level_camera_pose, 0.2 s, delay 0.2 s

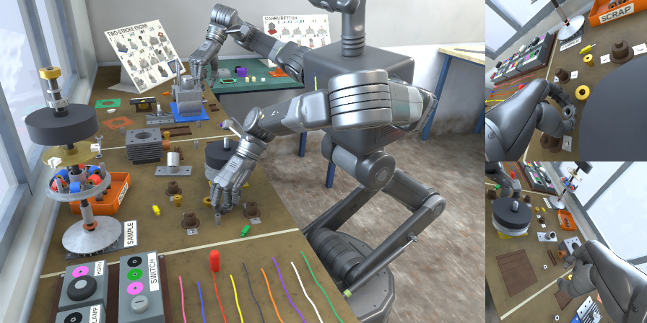R -111 350 1103, 0 100 -1, -63 0 -78, 11, tips 15 28 124, 15 65 125, 6 43 74, -10 40 66, -21 39 59. L -33 540 717, 0 100 0, 70 0 72, 26, tips 15 -25 124, 24 -66 125, 6 -67 125, -10 -40 65, -21 -39 59. Base. Camera 555, 1 50 87, 100 -1 0
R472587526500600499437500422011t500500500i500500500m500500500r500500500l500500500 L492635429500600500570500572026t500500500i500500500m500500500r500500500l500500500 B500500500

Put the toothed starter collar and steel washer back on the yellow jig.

L492628429500600500570500572011t501486497i499508498m500507498r500500496l501499496
